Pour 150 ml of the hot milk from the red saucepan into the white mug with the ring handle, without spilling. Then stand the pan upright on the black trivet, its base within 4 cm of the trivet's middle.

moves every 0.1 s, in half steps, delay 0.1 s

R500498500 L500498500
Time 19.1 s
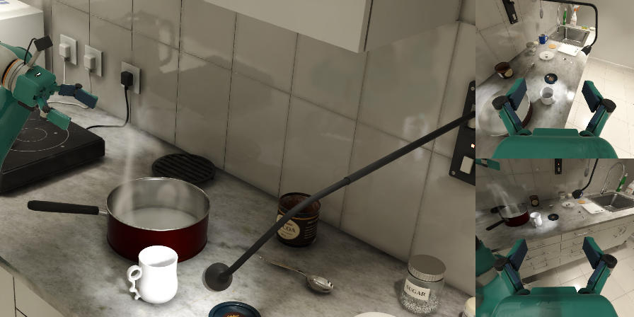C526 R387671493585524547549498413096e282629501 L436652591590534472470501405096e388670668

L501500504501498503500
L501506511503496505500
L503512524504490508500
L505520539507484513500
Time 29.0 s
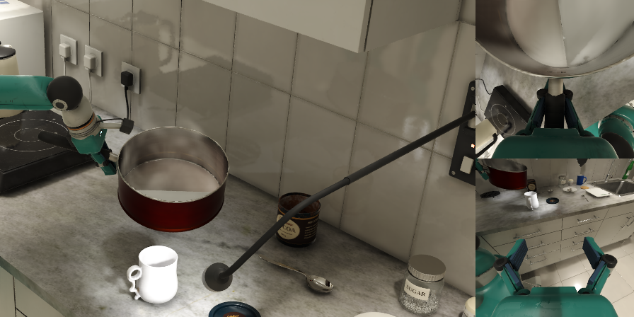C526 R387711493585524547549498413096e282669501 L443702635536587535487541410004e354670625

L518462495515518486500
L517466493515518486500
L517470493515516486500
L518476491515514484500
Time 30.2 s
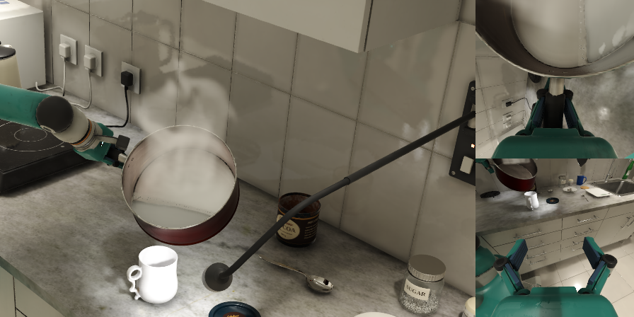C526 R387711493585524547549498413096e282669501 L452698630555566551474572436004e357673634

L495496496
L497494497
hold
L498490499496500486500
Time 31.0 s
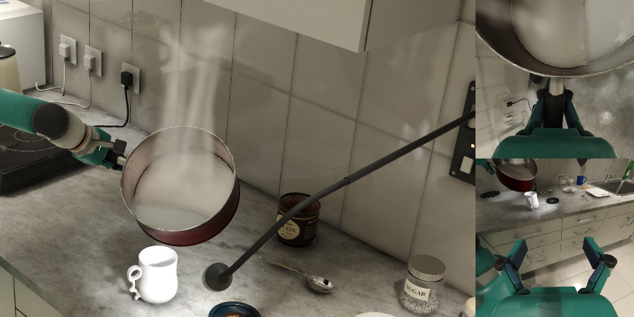C526 R387711493585524547549498413096e282669501 L451699630556565551475573436004e357674635

hold
L496490499
L496488499
hold
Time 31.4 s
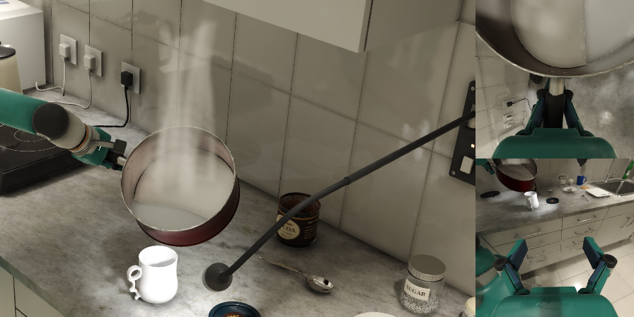C526 R387711493585524547549498413096e282669501 L451699630556565551475573436004e357674635

hold
hold
hold
hold
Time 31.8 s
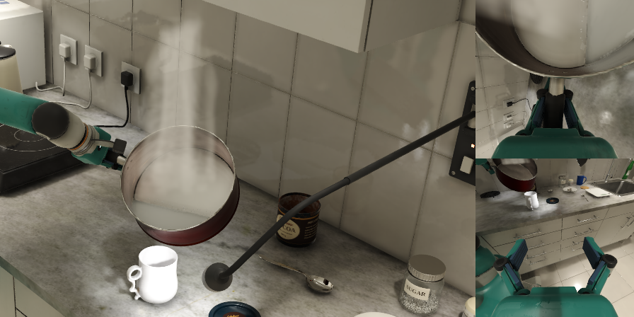C526 R387711493585524547549498413096e282669501 L451699630556565551475573436004e357674635

hold
hold
hold
hold
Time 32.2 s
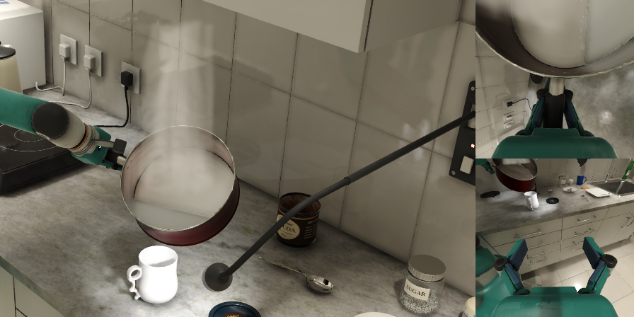C526 R387711493585524547549498413096e282669501 L451699630556565551475573436004e357674635

hold
hold
hold
L496492499500500487500
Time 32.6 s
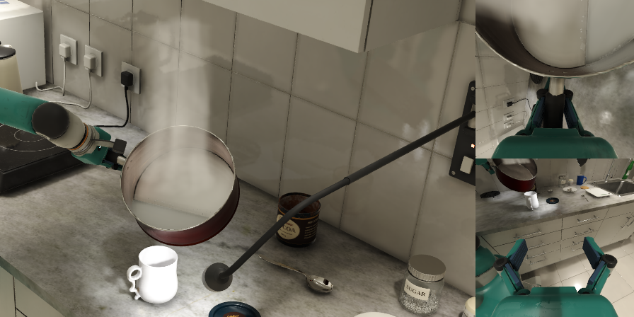C526 R387711493585524547549498413096e282669501 L451699630556565551475573436004e357674635

L496492499504500487500
L496490499507502485500
L499490497509502486500
L497488497509500484500
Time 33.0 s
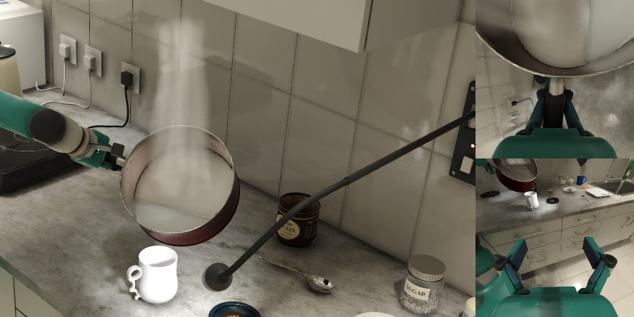C526 R387711493585524547549498413096e282669501 L451699630559558556477578442004e357675637

L495486494511500485500
L496486492511502485500
L496486492513502485500
L495486490514500483500
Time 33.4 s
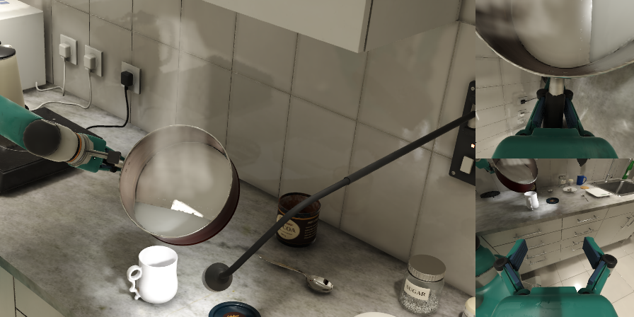C526 R387711493585524547549498413096e282669501 L451698629562549562480585452004e359675638

L493486487514500483500
L493486487513500485500
L495484490510500486500
L496484492506500487500
